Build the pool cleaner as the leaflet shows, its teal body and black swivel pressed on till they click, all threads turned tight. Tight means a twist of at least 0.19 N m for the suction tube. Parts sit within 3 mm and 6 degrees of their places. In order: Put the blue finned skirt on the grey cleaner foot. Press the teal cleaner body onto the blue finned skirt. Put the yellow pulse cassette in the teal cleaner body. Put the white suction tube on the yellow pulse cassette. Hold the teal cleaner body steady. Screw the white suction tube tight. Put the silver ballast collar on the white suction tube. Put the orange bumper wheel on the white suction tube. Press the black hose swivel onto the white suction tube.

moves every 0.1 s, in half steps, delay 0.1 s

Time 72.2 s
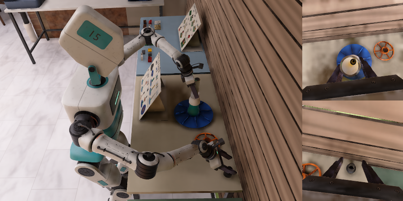C545 R590784405571571502503500400076e484708366 L556757514535594501503500400055e485687572

hold
L500502500500500500529
hold
hold
hold
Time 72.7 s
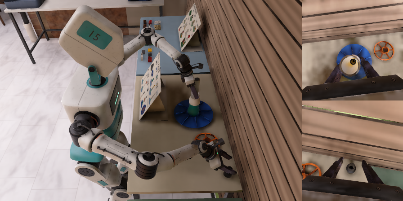C545 R590784405571570502503500400076e484708366 L555758514535594501503500400063e485687572

hold
hold
L492494499
L478486497
L458478495
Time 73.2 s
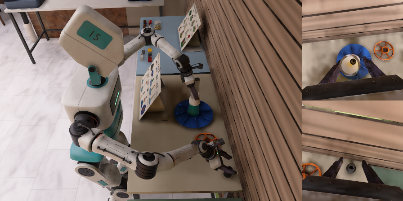C545 R590784405571571502503500400076e484708366 L555757514535594501502500400084e485687573

L435474489
L427482470
L435496445
L462516424
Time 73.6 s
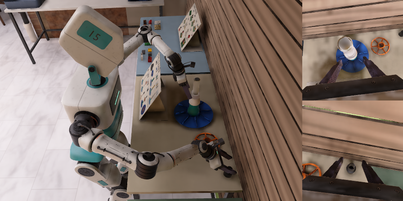C545 R590784405571570502503500400076e484708366 L542753511535594500503499400084e481685576

L497534415e555494433
L525546417e559502423
L541550421
L548552426500500500496
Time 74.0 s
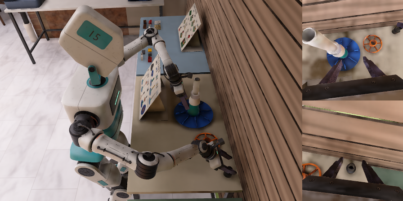C545 R590784405571571502503500400076e484708366 L540759493535594501503500400084e492685563

L552552428
L554552430
L555552433498500500500
L555554433
